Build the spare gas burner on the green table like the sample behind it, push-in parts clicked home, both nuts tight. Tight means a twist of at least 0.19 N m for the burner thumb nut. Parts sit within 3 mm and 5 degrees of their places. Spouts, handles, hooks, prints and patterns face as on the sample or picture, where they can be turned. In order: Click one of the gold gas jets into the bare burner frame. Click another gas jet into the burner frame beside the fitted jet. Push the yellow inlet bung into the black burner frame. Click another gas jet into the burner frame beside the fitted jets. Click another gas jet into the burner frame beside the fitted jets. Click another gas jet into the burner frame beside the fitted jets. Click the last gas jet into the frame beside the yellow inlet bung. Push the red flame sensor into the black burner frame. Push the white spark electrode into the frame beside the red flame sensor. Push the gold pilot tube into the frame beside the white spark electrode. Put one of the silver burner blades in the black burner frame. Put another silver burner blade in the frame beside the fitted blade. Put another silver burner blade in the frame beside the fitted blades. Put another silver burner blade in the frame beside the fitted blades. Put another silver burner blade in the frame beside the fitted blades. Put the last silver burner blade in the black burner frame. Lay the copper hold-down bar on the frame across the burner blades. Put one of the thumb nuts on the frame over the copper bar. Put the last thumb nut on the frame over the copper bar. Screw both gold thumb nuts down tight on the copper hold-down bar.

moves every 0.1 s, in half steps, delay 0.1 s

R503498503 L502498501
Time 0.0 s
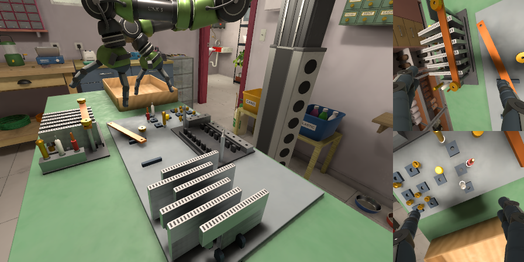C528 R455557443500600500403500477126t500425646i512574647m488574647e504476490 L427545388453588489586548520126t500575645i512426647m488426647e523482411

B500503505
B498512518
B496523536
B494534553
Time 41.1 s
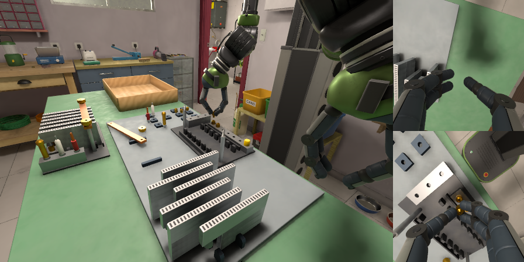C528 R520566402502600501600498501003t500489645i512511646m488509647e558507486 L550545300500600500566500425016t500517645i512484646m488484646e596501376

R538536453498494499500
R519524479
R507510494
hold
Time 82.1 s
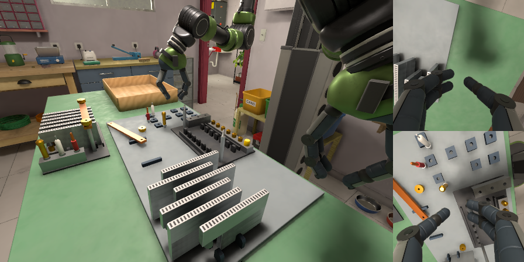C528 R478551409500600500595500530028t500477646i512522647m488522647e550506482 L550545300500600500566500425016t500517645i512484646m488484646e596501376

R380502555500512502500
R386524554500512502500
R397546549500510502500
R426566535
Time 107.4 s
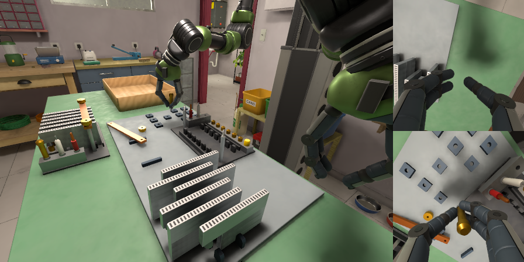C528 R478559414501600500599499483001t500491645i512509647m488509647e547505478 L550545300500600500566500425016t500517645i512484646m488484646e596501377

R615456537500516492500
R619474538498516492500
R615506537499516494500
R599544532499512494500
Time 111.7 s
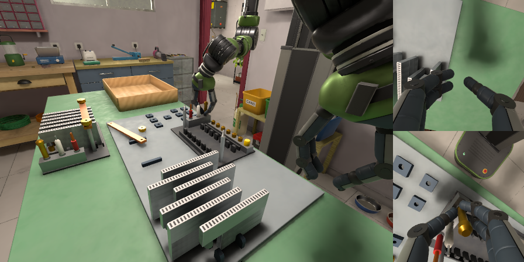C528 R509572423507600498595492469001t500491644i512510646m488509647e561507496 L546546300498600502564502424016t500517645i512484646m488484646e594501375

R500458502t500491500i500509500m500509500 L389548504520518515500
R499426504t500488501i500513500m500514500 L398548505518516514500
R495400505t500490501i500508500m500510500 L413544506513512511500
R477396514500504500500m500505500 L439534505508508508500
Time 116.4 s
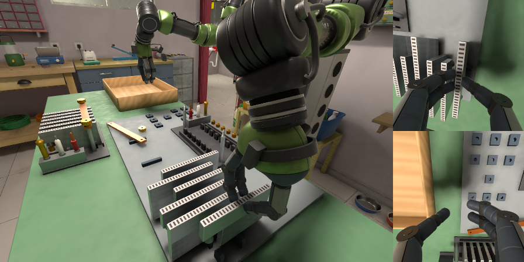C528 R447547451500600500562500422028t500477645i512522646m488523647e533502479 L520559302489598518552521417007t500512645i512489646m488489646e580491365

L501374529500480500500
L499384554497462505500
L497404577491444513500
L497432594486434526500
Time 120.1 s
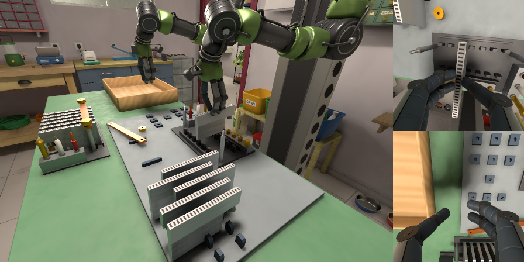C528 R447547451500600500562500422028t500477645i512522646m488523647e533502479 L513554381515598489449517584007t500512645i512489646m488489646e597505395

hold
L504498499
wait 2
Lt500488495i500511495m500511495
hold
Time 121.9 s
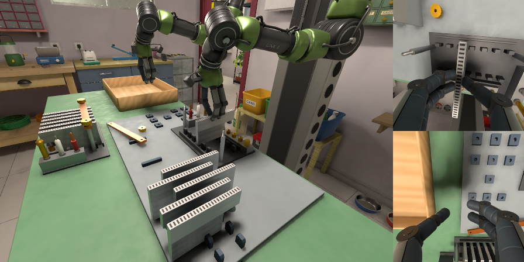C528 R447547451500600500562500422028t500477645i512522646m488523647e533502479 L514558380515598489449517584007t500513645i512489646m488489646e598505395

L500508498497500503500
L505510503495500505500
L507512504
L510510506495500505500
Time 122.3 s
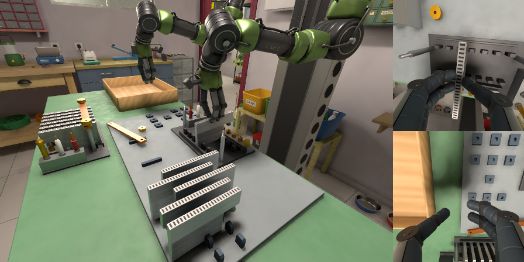C528 R447547451500600500562500422028t500477645i512522646m488523647e533502479 L513560380514598487449518584007t500513645i512489646m488489646e598505395

L510510506495500505500
L510508506496500507500
L509506504
hold
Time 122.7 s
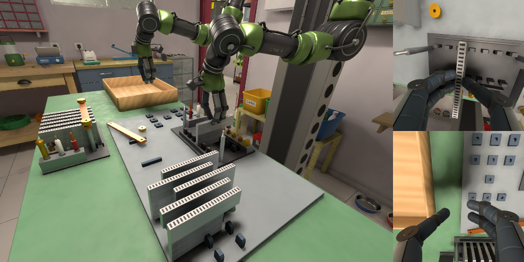C528 R447547451500600500562500422028t500477645i512522646m488523647e533502479 L514562381511598485448518584007t500513645i512489646m488489646e601505396

hold
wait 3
L500500502
hold
hold
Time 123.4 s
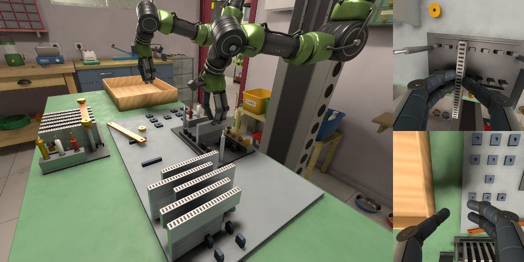C528 R447547451500600500562500422028t500477645i512522646m488523647e533502479 L515562381510598485448518583007t500513645i512489646m488489646e602506396

hold
L502500500t500489495i500509496m500509496
Lt500495499i500504499m500504499
Lt500501500i500499500m500499500
Lt500502500i500498500m500498500
Lt500503500i500498500m500498500
hold
Lt500501500i500499500m500499500
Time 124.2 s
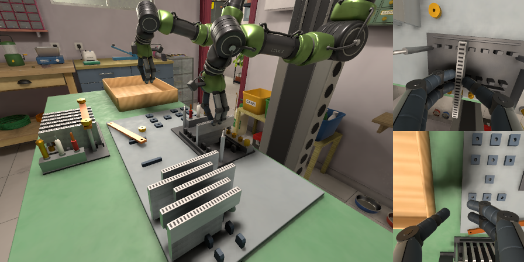C528 R447547451500600500562500422028t500477645i512522646m488523647e533502479 L515563381510598485448518583012t500515645i512486646m488486646e602506396

L502496501i500498500m500498500
Lt500501500
L502490501
L502486500i500499500m500499500
L501474487500508500500
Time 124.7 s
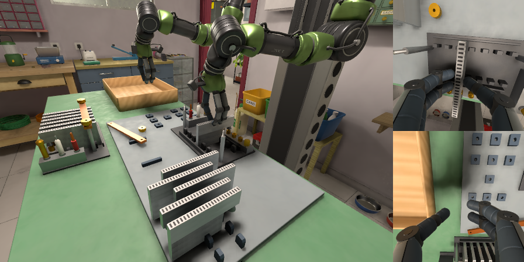C528 R447547451500600500562500422028t500477645i512522646m488523647e533502479 L515562381510598485448518583015t500517645i512485646m488485646e602506396

L499462471500520500500
L497462447500544500500
L493470425500566500500
L492482411497582503500
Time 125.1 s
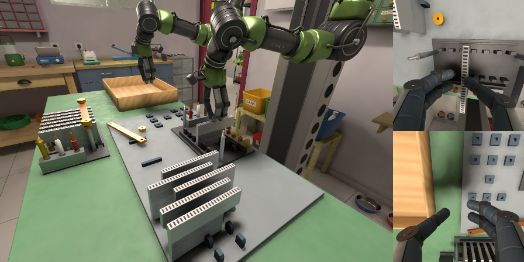C528 R447547451500600500562500422028t500477645i512522646m488523647e533502479 L514557377508598484457518588016t500517645i512484646m488484646e600505395

L491490407492588508500
L494496411481588515500
L498500418472586521500
L499500424467584525500
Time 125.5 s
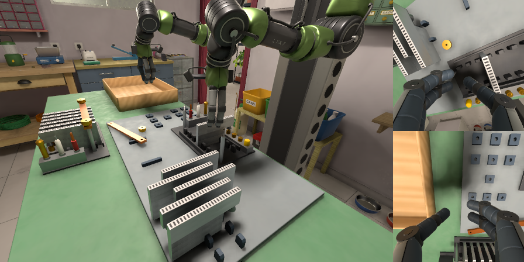C528 R446547451500600500562500422028t500477645i512522646m488523647e533502479 L512555362495598479502521598016t500517645i512484646m488484646e594503390

L499500430466586521500
L498500435467588515500
L496500437469590506500
L495502439471590499500
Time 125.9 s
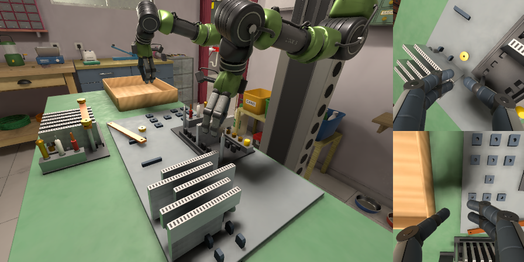C528 R447547451500600500562500422028t500477645i512522646m488523647e533502479 L511555349469590470544541580016t500517645i512484646m488484646e597504390

L493500440473592492500
L495500439480592487500
L495498439484592479500
L494498437491590471500
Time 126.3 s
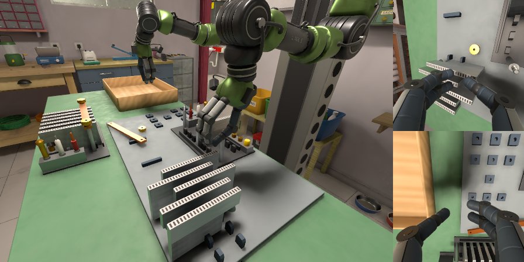C528 R447547451500600500562500422028t500477645i512522646m488523647e533502479 L509556338457587477577549540016t500517645i512484646m488484646e595503387

L492498436495588466500
L488500431504584460500
L487500425509582456500
L487498419508584465500
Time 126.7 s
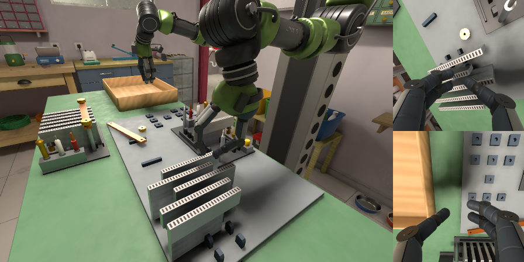C528 R447547451500600500562500422028t500477645i512522646m488523647e533502479 L507556328465594495594534493016t500517645i512484646m488484646e583498378

L491498416505588478500
L492500411502592491500
L493502409500592498500
L492508413498582500500
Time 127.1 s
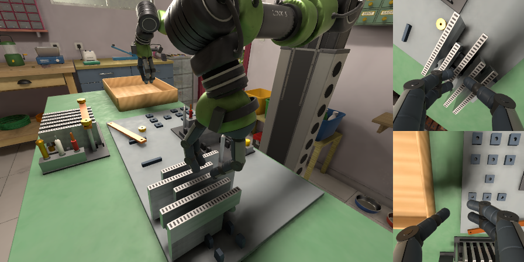C528 R446547451500600500562500422028t500477645i512522646m488523647e533502479 L505556314483598511583521448016t500517645i512484646m488484646e571487367

L493514425499566502500
L493514450499542502500
L497508474499522502500
hold
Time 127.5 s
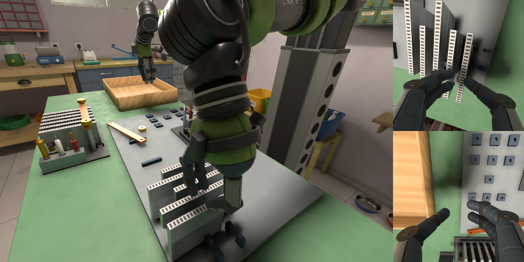C528 R447547451500600500562500422028t500477645i512522646m488523647e533502479 L504559300489598518555521419016t500517645i512484646m488484646e566479358

hold
hold
hold
hold
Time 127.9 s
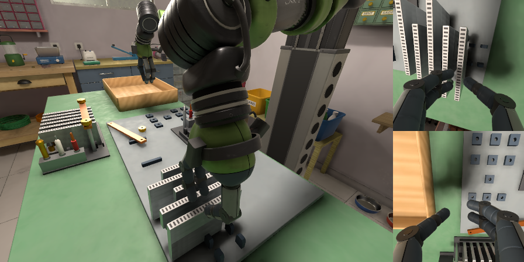C528 R447547451500600500562500422028t500477645i512522646m488523647e533502479 L503559299489598517552521417016t500517645i512484646m488484646e566478357

L501498504
L501496504
hold
hold
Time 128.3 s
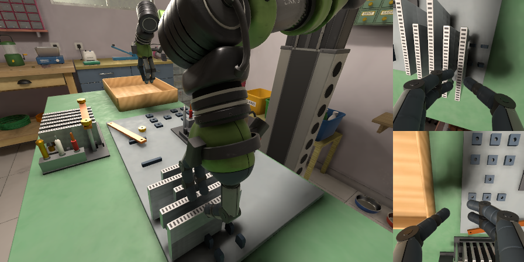C528 R447547451500600500562500422028t500477645i512522646m488523647e533502479 L503559299489598517552521417016t500517645i512484646m488484646e566478357

hold
L503506503500498500500
L503516505
L503524505
L503524503
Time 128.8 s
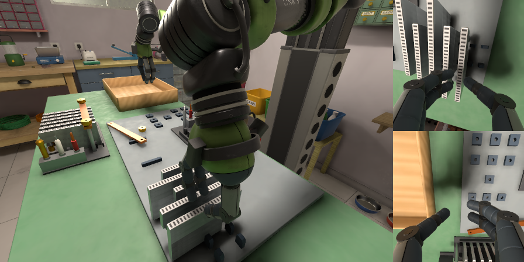C528 R447547451500600500562500422028t500477645i512522646m488523647e533502479 L503561300489598517553521418016t500517645i512484646m488484646e565478357

L502518501
L502512501
hold
hold
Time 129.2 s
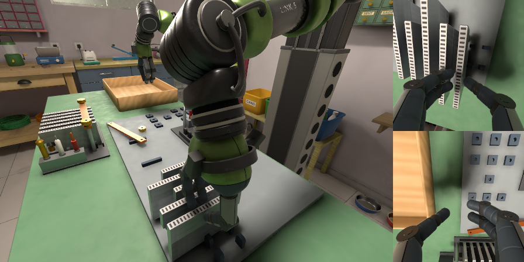C528 R447547451500600500562500422028t500477645i512522646m488523647e533502479 L503564300489598517553521418016t500517645i512484646m488484646e564476356

hold
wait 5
Lt500496500i500504500m500505500
hold
Lt500496500i500504500
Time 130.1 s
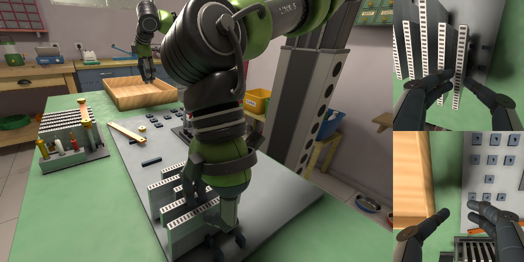C528 R447547451500600500562500422028t500477645i512522646m488523647e533502479 L503564300489598517553521418015t500516645i512485646m488485646e564476356

Lt500501500i500505500m500502500
Lt500498499i500501499m500502499
Lt500492497i500505498m500506498
Lt500486494i500508496m500510496
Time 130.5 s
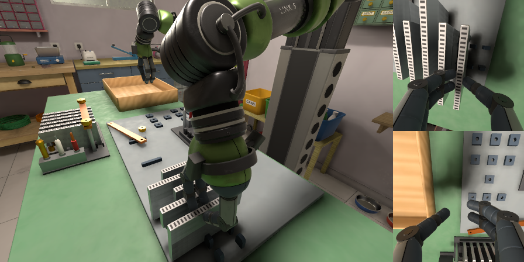C528 R447547451500600500562500422028t500477645i512522646m488523647e533502479 L503564300489598517553521418009t500514645i512488646m488488646e564476356

Lt500485494i500510496m500511496
L503488503t500486494
L503474503i500510496m500511495
L503446505
L503414505
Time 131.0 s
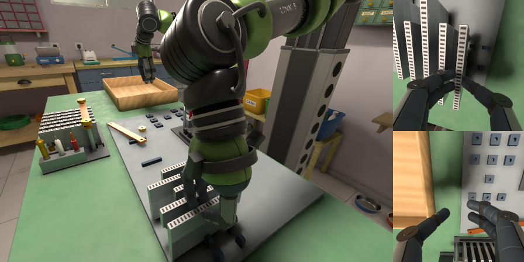C528 R447547451500600500562500422028t500477645i512522646m488523647e533502479 L503563300489598517553521418007t500512645i512488646m488489646e564477357

L505388513
L507378529
L511386553501500498500
L516402578
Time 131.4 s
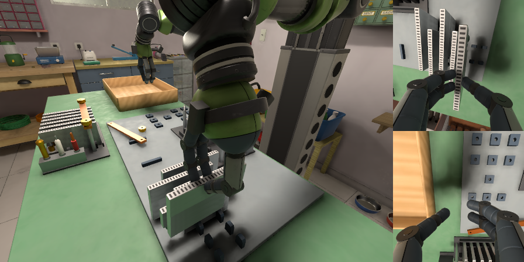C528 R447547451500600500562500422028t500477645i512522646m488523647e533502479 L504547301488598517553521418007t500512645i512488646m488489646e569483361

L520428602501500496500
L522456620
L524476628501502498500
L525490632498506500500
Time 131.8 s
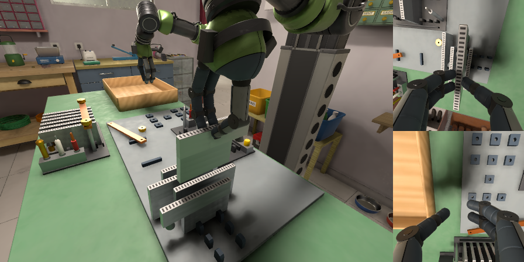C528 R447547451500600500562500422028t500477645i512522646m488523647e533502479 L507534316490598517553520418007t500512645i512488646m488489646e574490370

L526496634495510505500
L528500633492514510500
L528502633493516514500
L527502631494514516500
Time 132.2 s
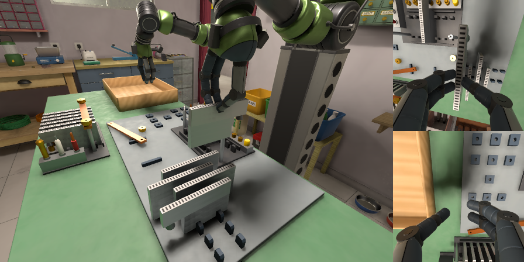C528 R447547451500600500562500422028t500477645i512522646m488523647e533502479 L511532338488598515549519415007t500512645i512488646m488489646e583499383

L527510629498512515500
L526524625501508512500
L523548614505504505500
L518574594509496494500
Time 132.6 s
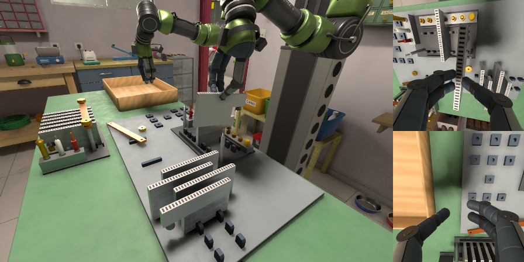C528 R447547451500600500562500422028t500477645i512522646m488523647e533502479 L515534360481597513541520411007t500512645i512488646m488489646e597504394

L513590567509492485500
L507594537510490481500
L504574516506490484500
L501542504503494489500
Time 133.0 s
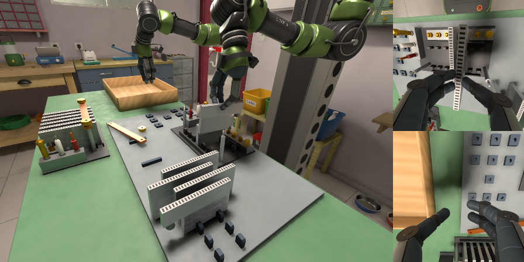C528 R447547451500600500562500422028t500477645i512522646m488523647e533502479 L518548373486598516544521413007t500512645i512488646m488489646e601506397

L502516501
hold
hold
hold
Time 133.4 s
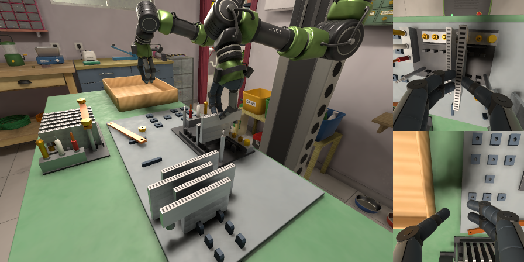C528 R447547451500600500562500422028t500477645i512522646m488523647e533502479 L518554374490598518548520414007t500512645i512488646m488489646e599505396

hold
hold
hold
L500500498t500488495i500511496m500511496
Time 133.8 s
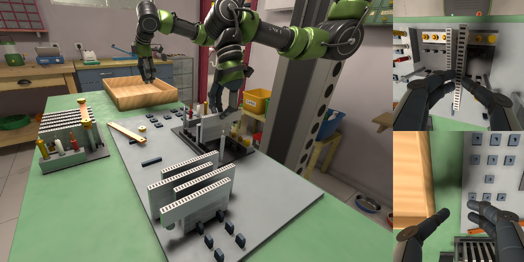C528 R447547451500600500562500422028t500477645i512522646m488523647e533502479 L518554374490598518548520414007t500512645i512488646m488489646e599505396

hold
hold
hold
L502498500500498500500
L500502500502494493500
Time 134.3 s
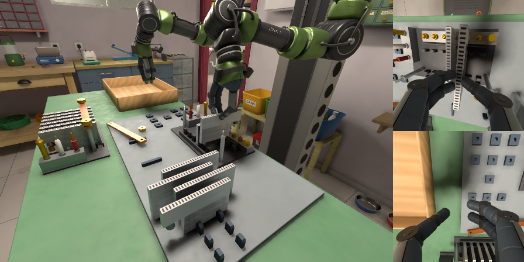C528 R447547451500600500562500422028t500477645i512522646m488523647e533502479 L518554374490598518548520414007t500512645i512489646m488489646e599505396

L500508500503490487500
L498510500503492487500
L500512502
L500512502
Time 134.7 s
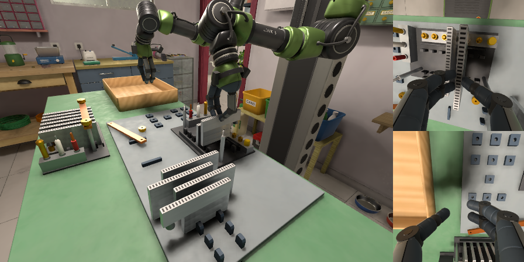C528 R447547451500600500562500422028t500477645i512522646m488523647e533502479 L517555373496598519553518417007t500512645i512489646m488489646e596504396

L502512501
L504512501
L504512499
L500510498
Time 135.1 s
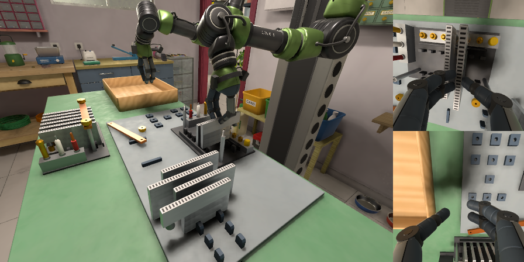C528 R447547451500600500562500422028t500477645i512522646m488523647e533502479 L517558374496598519553518417007t500512645i512489646m488489646e595504396

L495508495
L495508497499500502500
L502510500497500505500
L507510502495500505500
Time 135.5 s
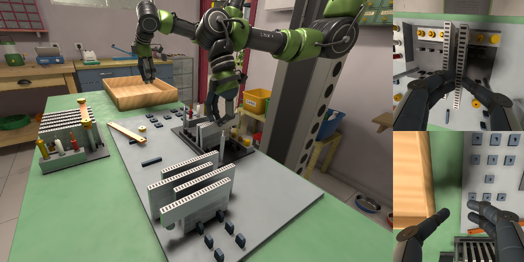C528 R447547451500600500562500422028t500477645i512522646m488523647e533502479 L516559373496598518553518417007t500512645i512489646m488489646e594504395

L510510506496500507500
L510510506496500507500
L510510506496500507500
L509508504
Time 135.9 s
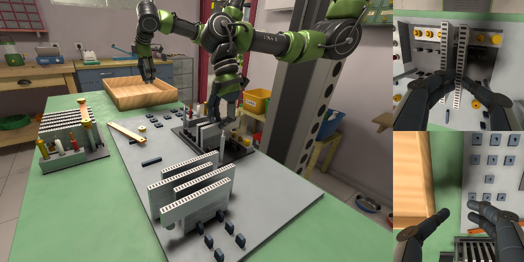C528 R447547451500600500562500422028t500477645i512522646m488523647e533502479 L518562374492598516552518417007t500512645i512489646m488489646e597505396

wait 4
L502498501
hold
L503500503
hold
